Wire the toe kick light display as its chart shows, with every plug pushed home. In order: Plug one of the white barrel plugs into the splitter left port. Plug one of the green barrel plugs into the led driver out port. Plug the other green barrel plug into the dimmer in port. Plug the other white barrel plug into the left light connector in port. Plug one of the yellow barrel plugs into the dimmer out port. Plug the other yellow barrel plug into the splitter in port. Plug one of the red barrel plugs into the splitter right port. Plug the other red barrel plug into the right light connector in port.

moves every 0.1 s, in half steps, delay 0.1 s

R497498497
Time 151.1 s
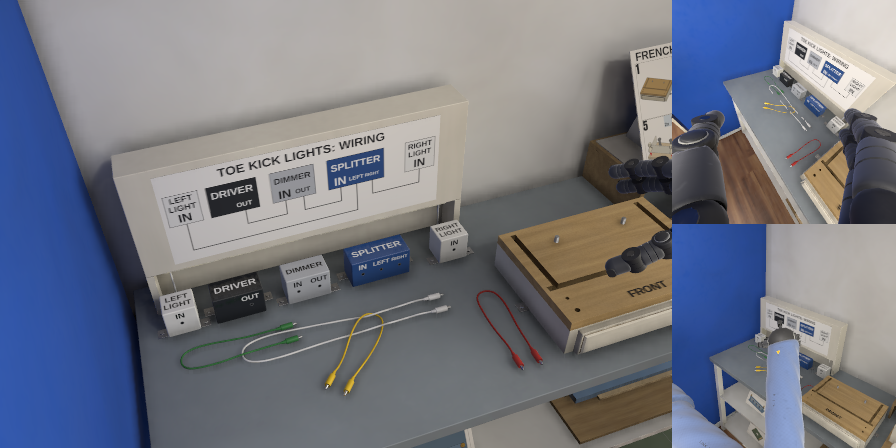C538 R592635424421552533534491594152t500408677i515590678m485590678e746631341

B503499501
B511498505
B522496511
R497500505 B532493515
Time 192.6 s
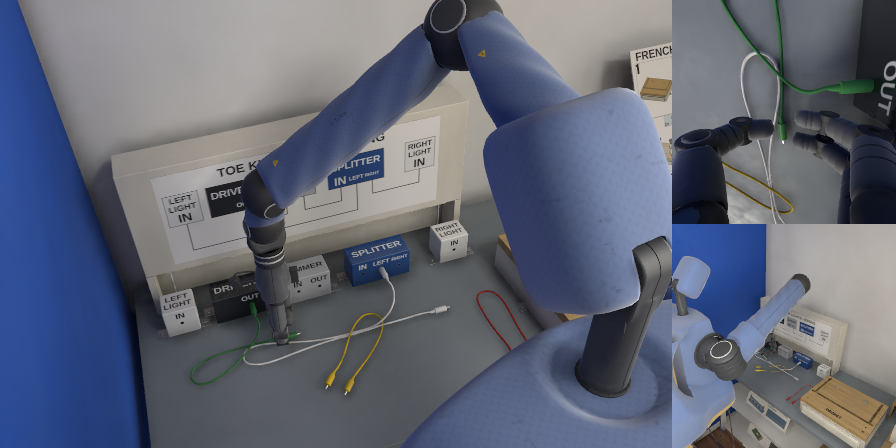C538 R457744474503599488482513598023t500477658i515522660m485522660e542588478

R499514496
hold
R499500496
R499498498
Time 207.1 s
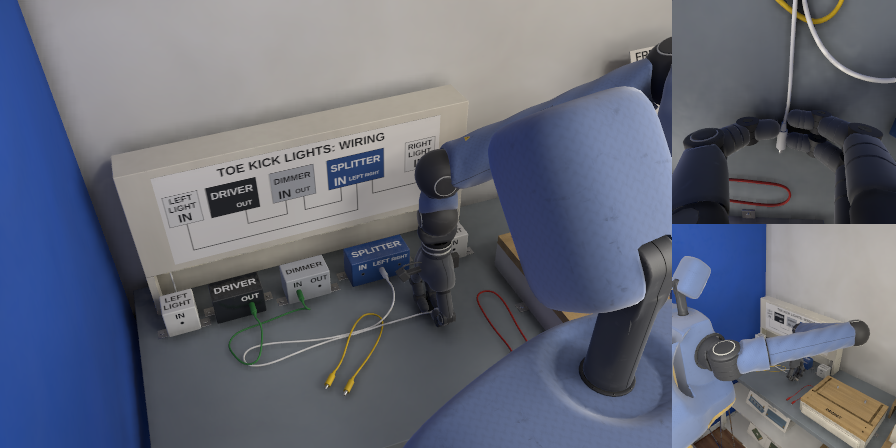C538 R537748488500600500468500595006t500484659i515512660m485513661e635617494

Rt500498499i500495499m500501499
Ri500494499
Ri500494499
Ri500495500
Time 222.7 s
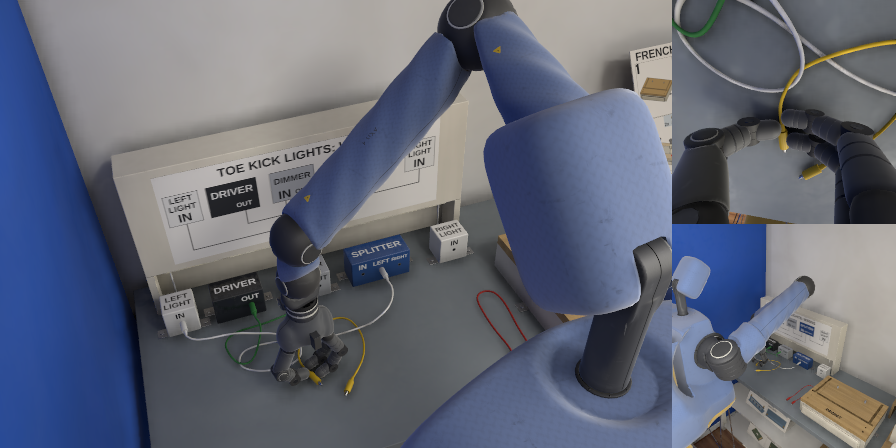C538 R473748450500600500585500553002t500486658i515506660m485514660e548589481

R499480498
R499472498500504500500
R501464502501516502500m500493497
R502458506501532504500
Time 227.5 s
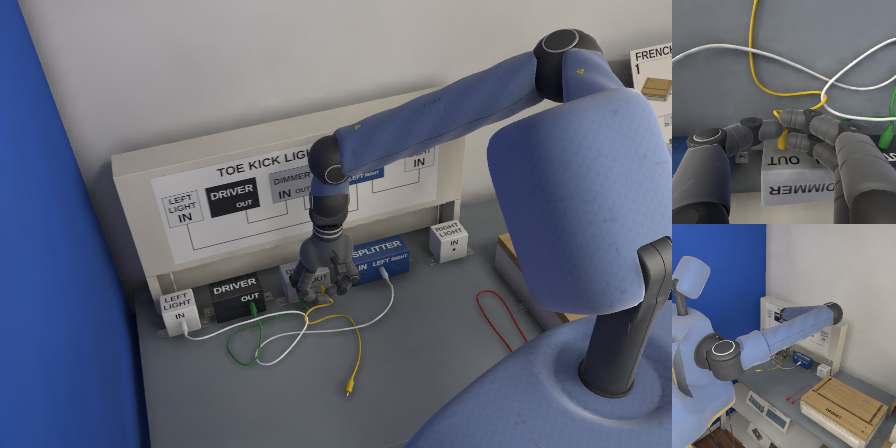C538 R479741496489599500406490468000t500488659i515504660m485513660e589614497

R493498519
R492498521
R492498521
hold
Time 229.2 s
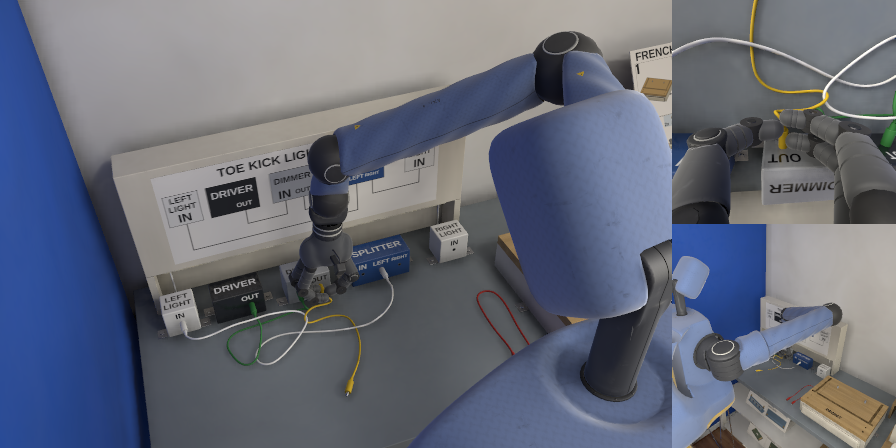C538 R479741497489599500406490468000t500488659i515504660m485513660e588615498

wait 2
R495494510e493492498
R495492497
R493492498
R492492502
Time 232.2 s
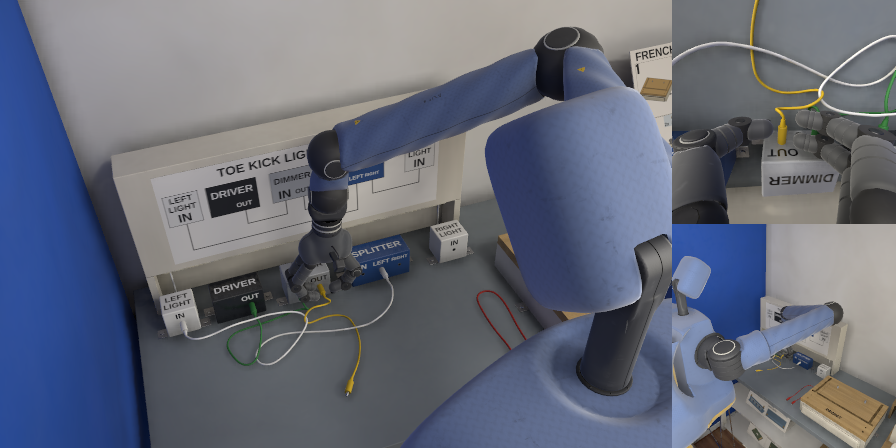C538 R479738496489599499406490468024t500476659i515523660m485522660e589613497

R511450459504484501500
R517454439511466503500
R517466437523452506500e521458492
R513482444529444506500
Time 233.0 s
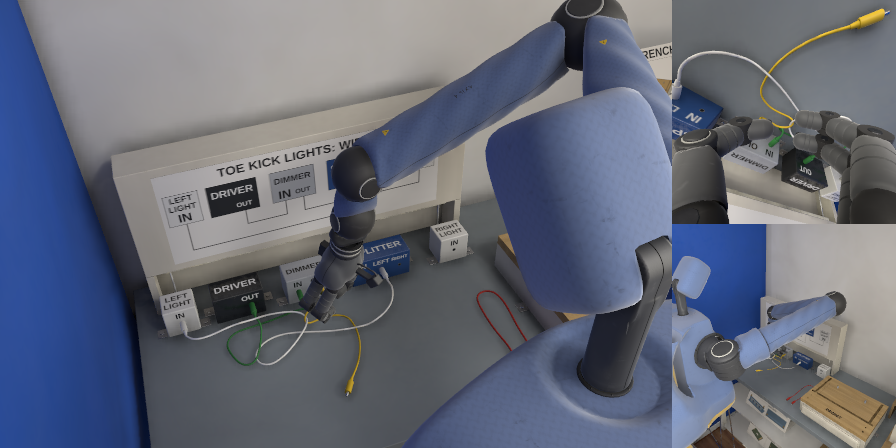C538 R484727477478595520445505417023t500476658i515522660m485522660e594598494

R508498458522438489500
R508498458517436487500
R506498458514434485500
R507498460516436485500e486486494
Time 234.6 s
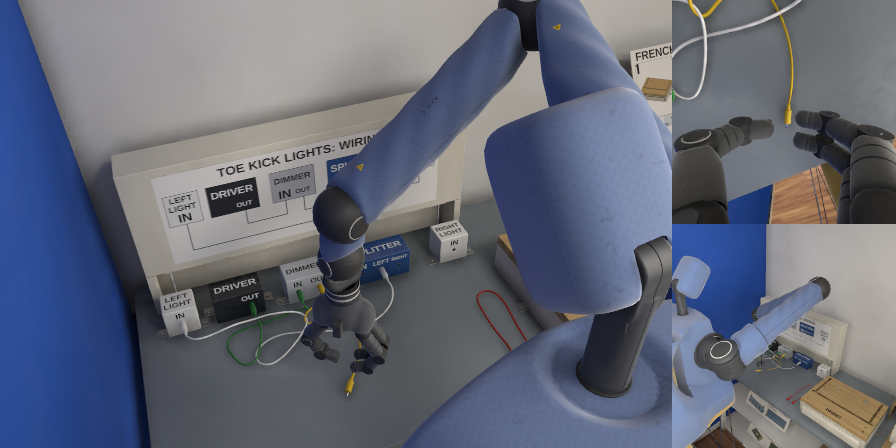C538 R492733443499600501598501480023t500476658i515522660m485522660e570586487

R502508487499492498500e492512502
hold
R499500496
hold
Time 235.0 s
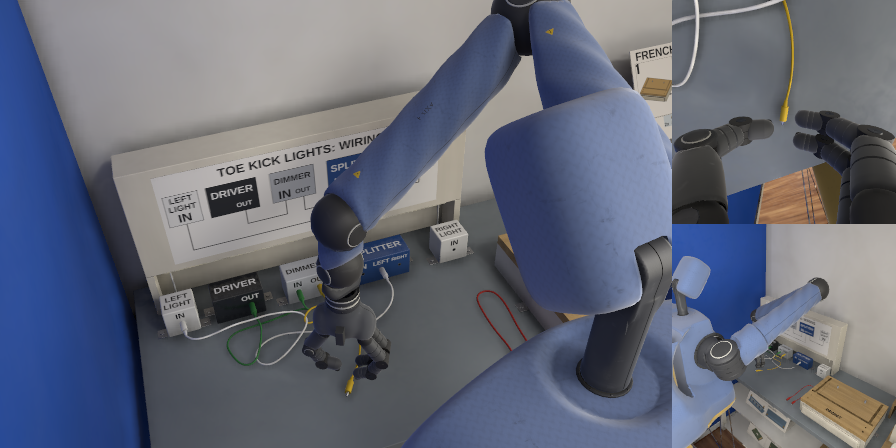C538 R492735441500600500599500484023t500476658i515522660m485522660e569587487

hold
hold
R501510504500504500500
R503526510500506500500
R504540513501508502500
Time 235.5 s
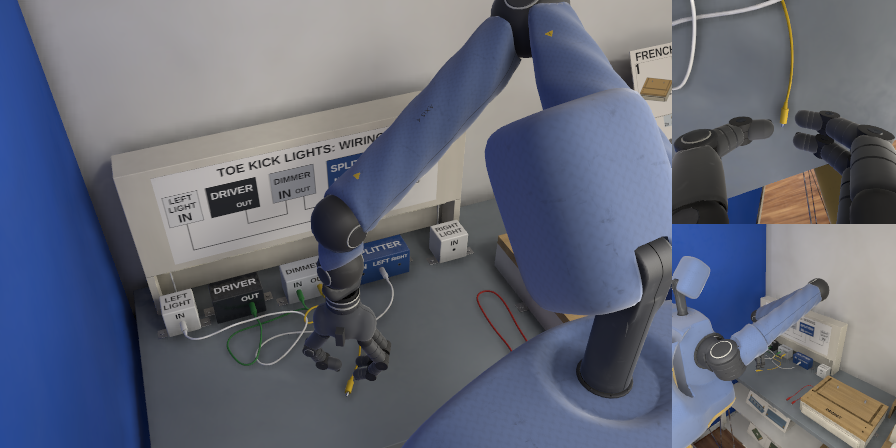C538 R492737442500600500598500482023t500476658i515522660m485522660e569588487

R504548513501510502500
R502540508500508500500
R502526499e493520504
R499512498
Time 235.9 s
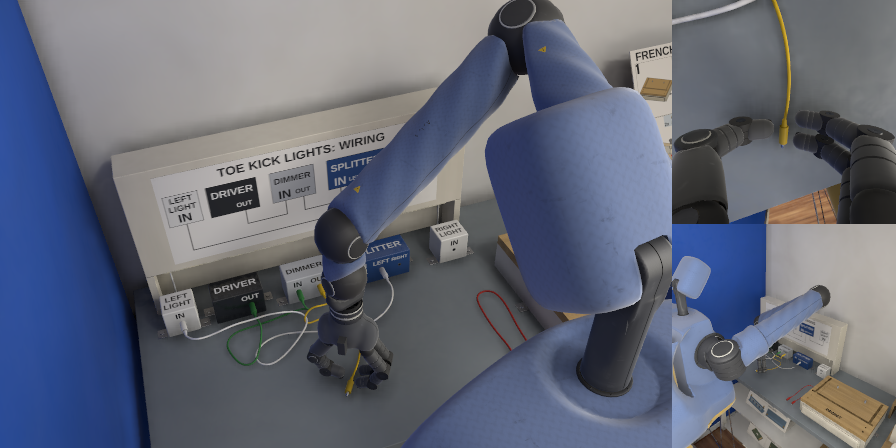C538 R493747445500600499597500476023t500476658i515522660m485522660e568597490

R499504498
hold
hold
hold
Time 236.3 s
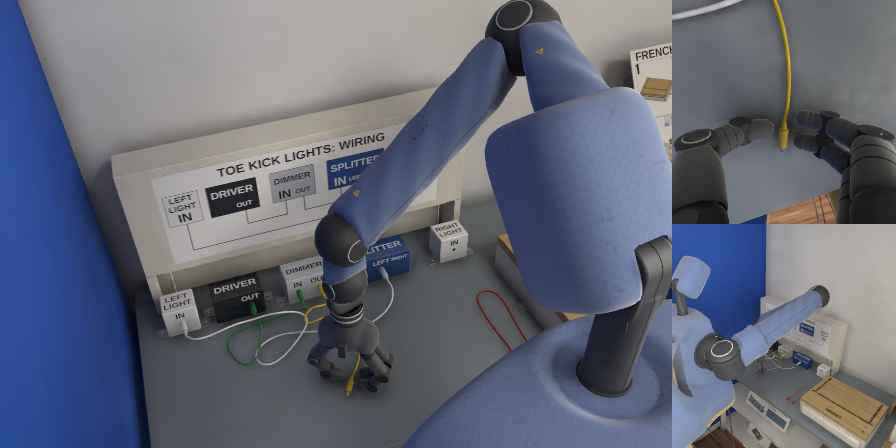C538 R493747445500600500597500476023t500476658i515522660m485522660e568597490

R499502496t500504500i500496500m500496500
R501504496t500505500i500495500m500495500
Ri500495500m500495500
Rt500503500i500495500m500495500
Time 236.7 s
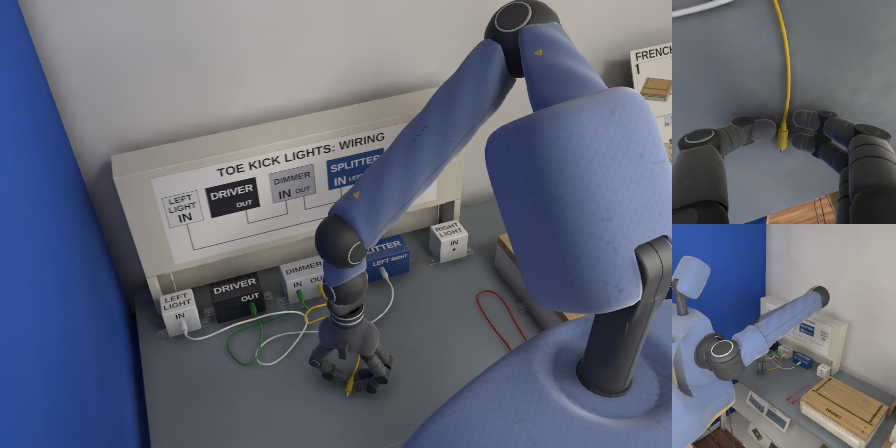C538 R493748445500600500597500476016t500480658i515518660m485519660e568598490

Rt500503500i500495500m500495500
Rt500503500i500495500m500495500
Rt500504500i500495500m500495500
Rt500504500i500495500m500495500
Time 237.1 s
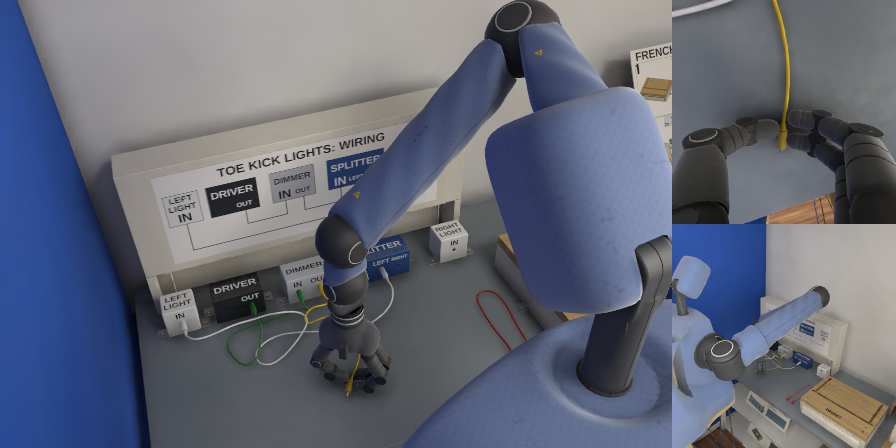C538 R493748445500600500597500476007t500483659i515513660m485513660e568598491

Rt500499500i500495500m500499500
Ri500495500
Ri500494499m500501499
Ri500494500
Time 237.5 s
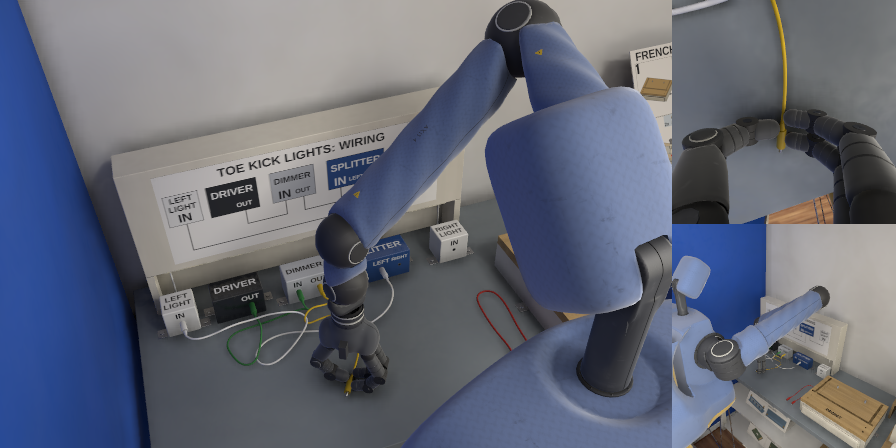C538 R493748445500600500597500476004t500483659i515507660m485512660e568598491

Rt500504498i500498498m500497498
Rt500505498
R499496496m500496499
R499492496i500499499m500496499
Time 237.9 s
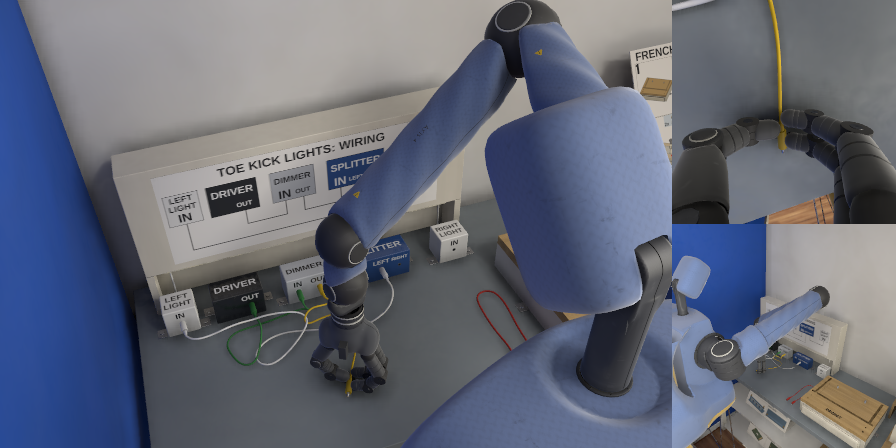C538 R493748445500600500597500476002t500484658i515506659m485512660e568598490

R499482498t500504498i500498499
R499470498500502500500t500505498m500495498
R500454500503514503500i500497499
R501440502506530507500t500506497m500494497
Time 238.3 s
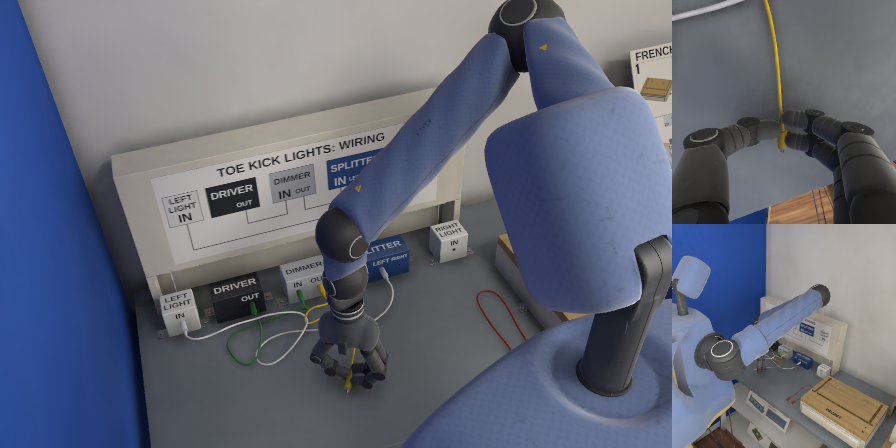C538 R494742445499600501596501472001t500485659i515506660m485512660e571594490

R504436507508546514500i500496498e552466499
R511442516513556521500t500507496m500493497e563468500
R514454527511560524500i500495497e566482503
R514466533509562524500t500508496m500492497e565494508
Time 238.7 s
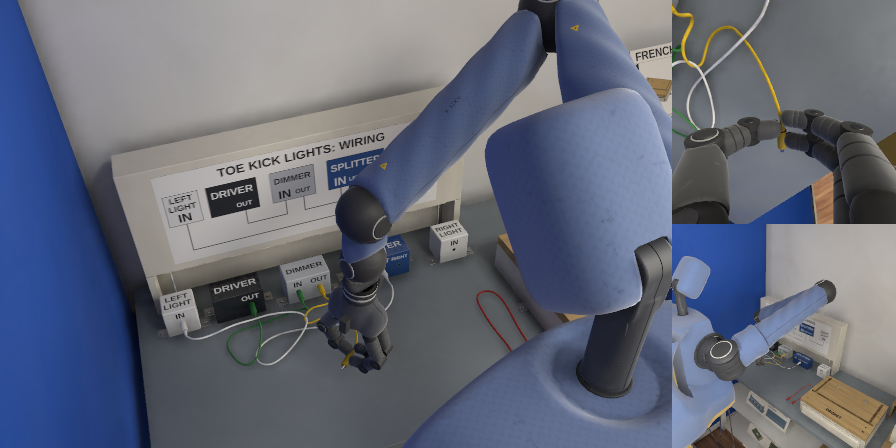C538 R495731448488599510580516442001t500485659i515505659m485512660e579588489

R516478539505564524500i500495497e559506508
R516488541500566521500t500509495i500495497e555510509
R516494541494566516500i500494497m500491496e548514509
R516496541491564513500t500510494e546516507
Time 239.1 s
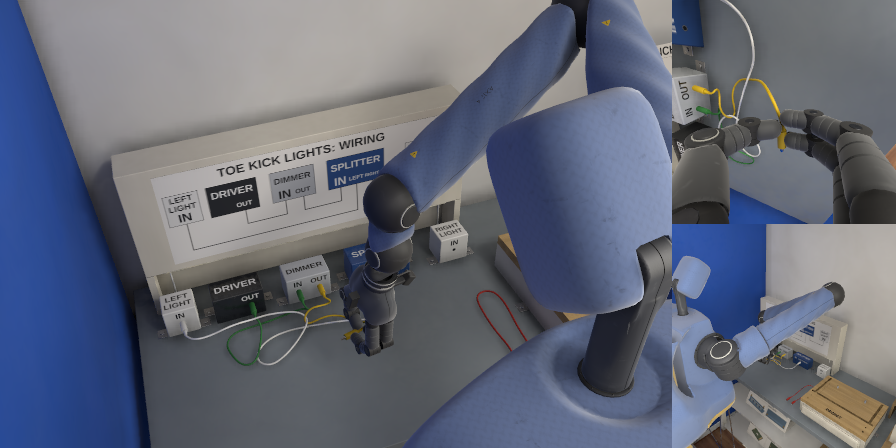C538 R499727459479596520532527409000t500485659i515504659m485511661e594588491

R515498544489566514500i500493496m500490495e543516506
R515498544489566514500
R514498542489566512500t500511493i500493496m500489495
R517498543489566512500
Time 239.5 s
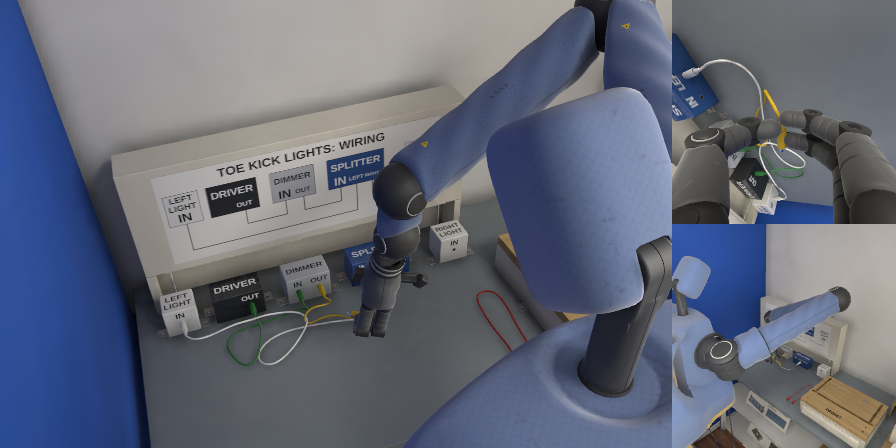C538 R503727469480595522481519404000t500485659i515504659m485511661e603591492

R515498544487564506500t500512492i500492495m500488494e526510503
R514500546484566501500e511504501
R509504545481564493500t500514492e495508504
R508508548480562487500e483514505
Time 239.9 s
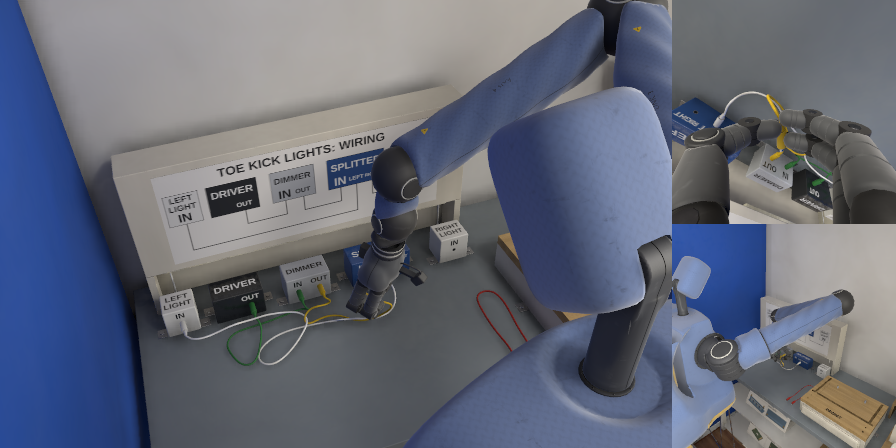C538 R506727480489598518436507424000t500486659i515504659m485511661e606592493

R502518549480562483500t500515491i500491494m500487493e462522507
R500528548482560480500e453530510
R496532543487550483500e453536510
R494534535495540489500t500516490i500489494m500486493e463536509
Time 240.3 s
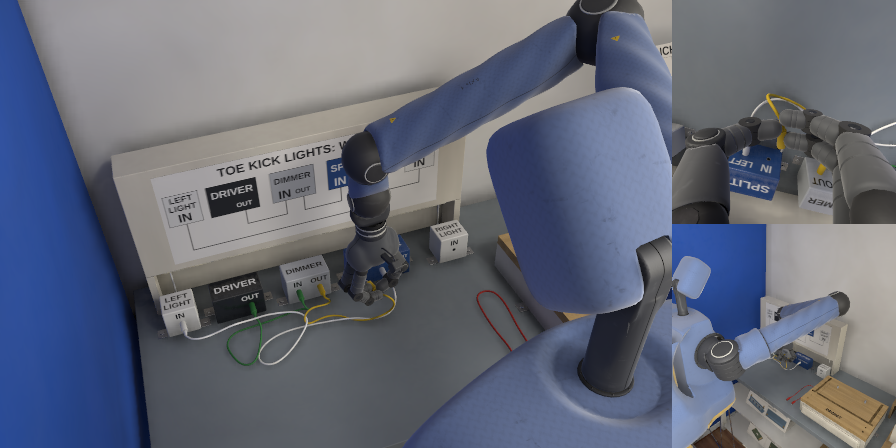C538 R507732489505600506411507454000t500486659i515504659m485511661e600596494

R492528523498522494500e477528507
R494518514501508498500t500517489i500488493m500485492e489520505
R497508505e497512503
R498502499e501506502
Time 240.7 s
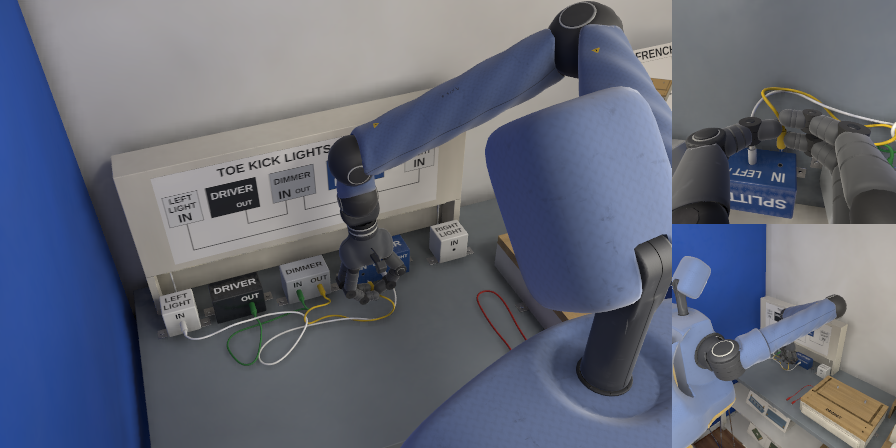C538 R506738494510599503406510468000t500486660i515503660m485511661e594602495

Re501504502
hold
hold
R499498498
R498498501501500502500
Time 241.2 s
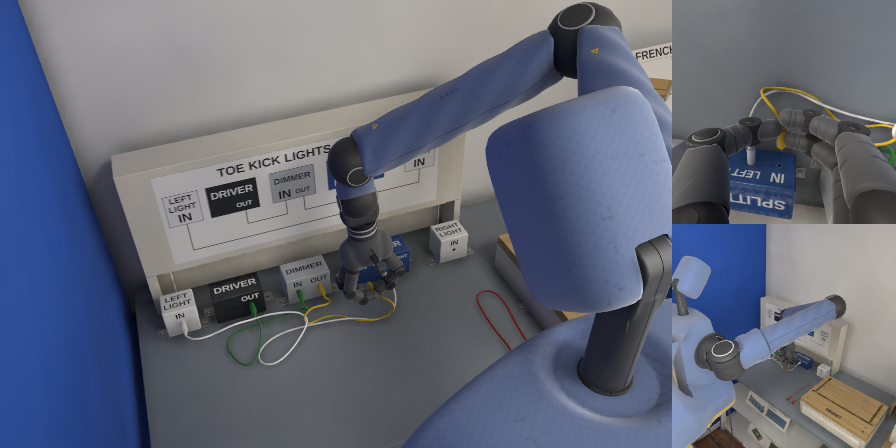C538 R506739494510599504406510468000t500486660i515503660m485511661e593602496

R495500510502500501500
R494502521504502501500
R490504524
R492504521
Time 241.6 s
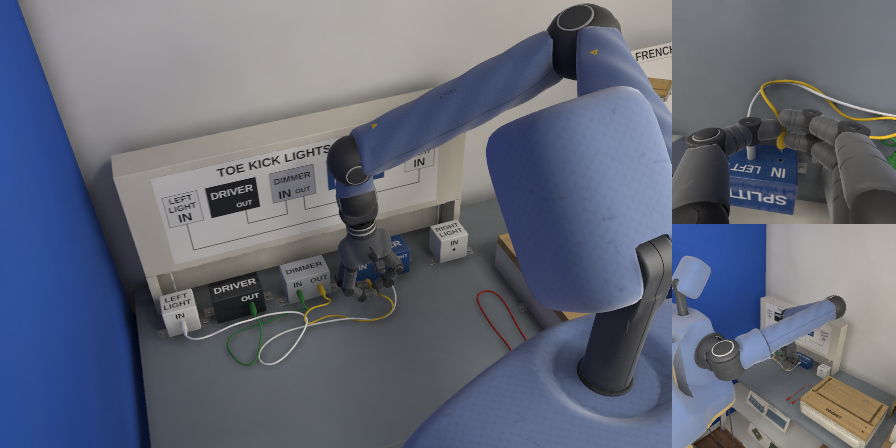C538 R504740499509599505406510469000t500486660i515503660m485511661e593603496

R493502517
R494502514e494502500
R495502510
R496502507
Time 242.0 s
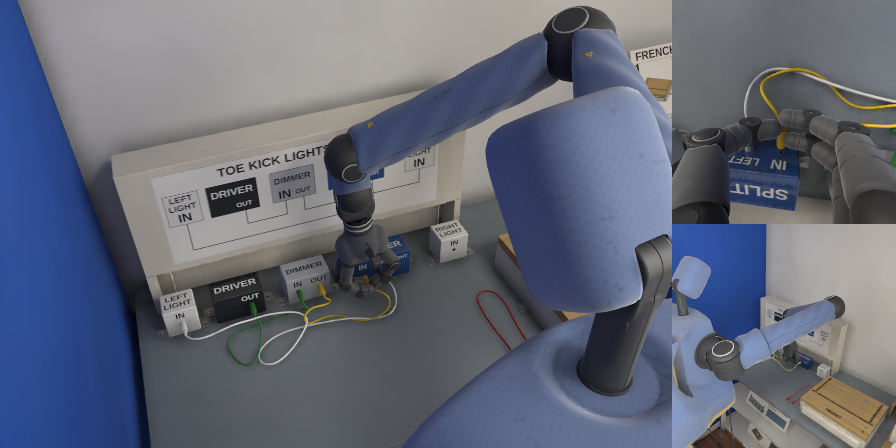C538 R503741502509599505406510469000t500486660i515503660m485510660e591604496

R497500509
R495500512
R493498517
R492498521
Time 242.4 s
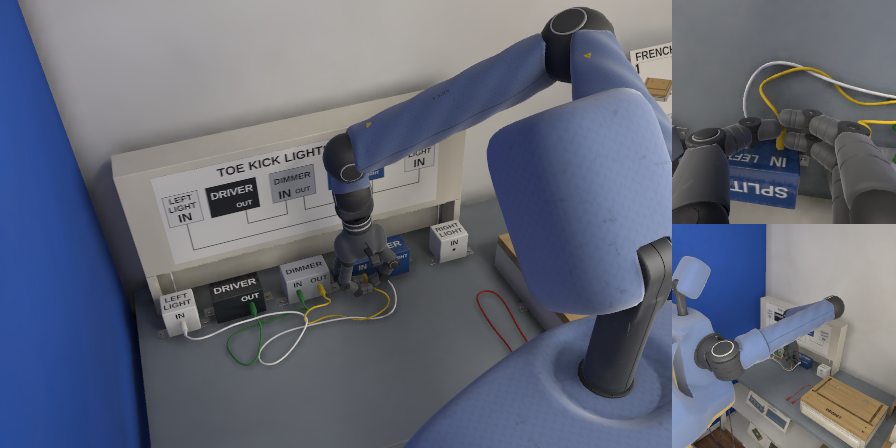C538 R503741504509599505406510469000t500486660i515503660m485510660e591604496

R493498519
R493498519
hold
hold
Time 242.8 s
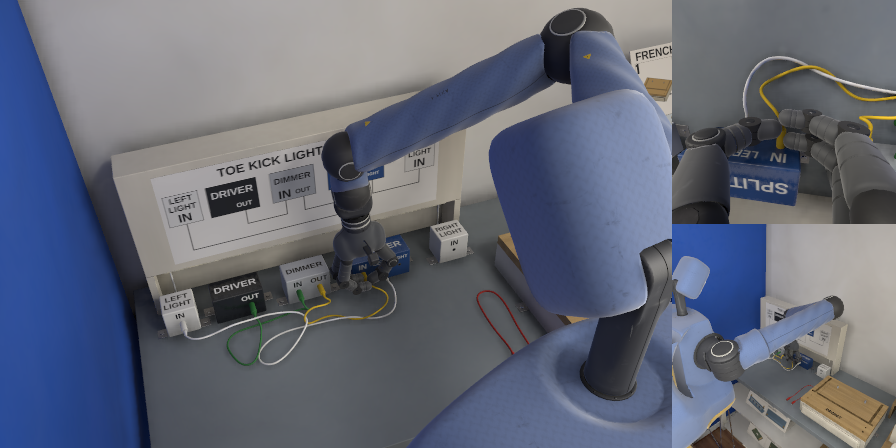C538 R502741505509599505406510469000t500486660i515503660m485510660e590605496

R498498507
R501498496
R500498494
R501498496
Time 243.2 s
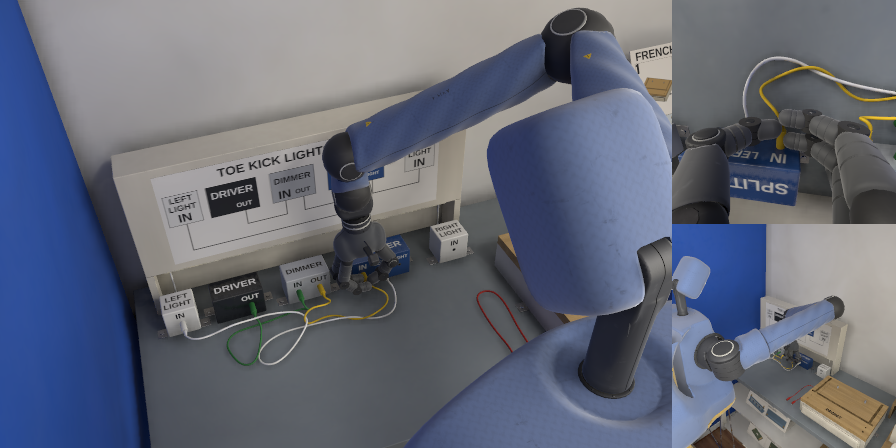C538 R502741504509599506406510469000t500486660i515503660m485510660e591605496

hold
hold
R499498498t500515489i500491493m500487493
Rt500506494i500502497m500497496
R500498500t500495499i500514500m500508499
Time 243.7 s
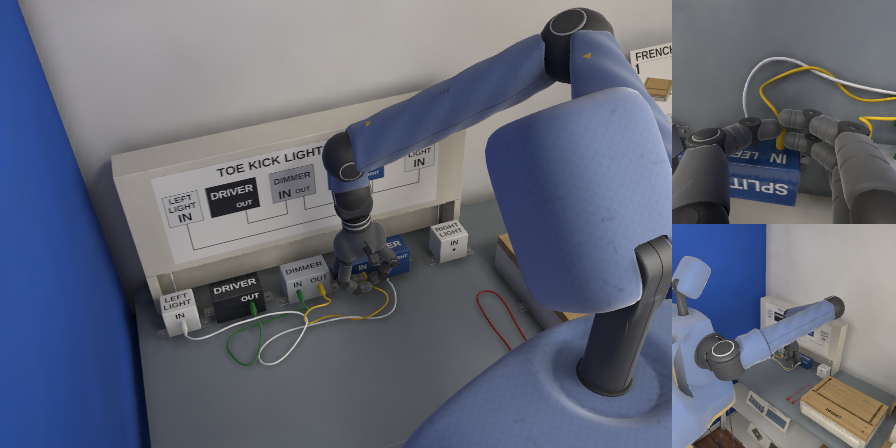C538 R502741504509599506406510469000t500486660i515504659m485510660e591605496

Rt500490501i500518501m500512500
R500494500t500489502i500517502m500512501
R499492498t500493500i500509501m500507501
R501486496t500498499i500503500
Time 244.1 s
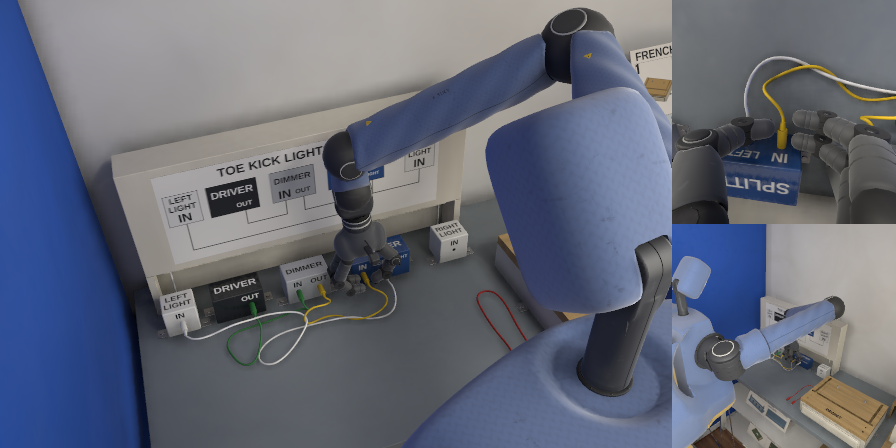C538 R503741505509599505406510469024t500476660i515522660m485522660e591604496

R500478494
R501466489t500501500e507480496
R506458479500498500500t500501500e513472494
R521450458501484502500e533466492
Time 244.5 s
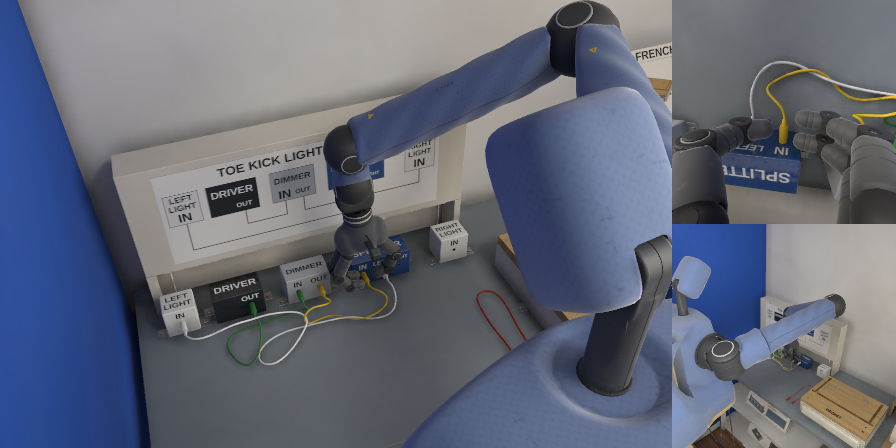C538 R504734503508599506406510468024t500476659i515522660m485523660e593599495

R536448439503470503500e556462492
R549462441509456508500m500499500e577470492
R558482449512442511500e591482492
R560494457516438512500e600496491
